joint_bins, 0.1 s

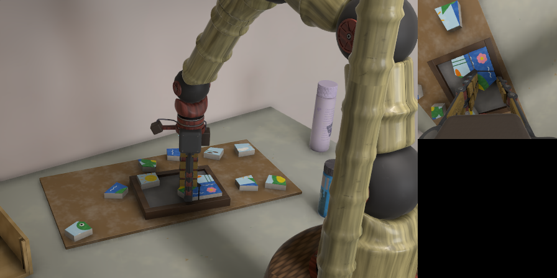R joints 9 15 53 75 0 35 121, 591 -91 56, 1 0 -100, -77 64 -1, 47. Torso joints 360. Camera -343 728 851, 64 -61 -47, -67 -74 4

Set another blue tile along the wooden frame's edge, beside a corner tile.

128 128 128 128 128 128 128 120 128
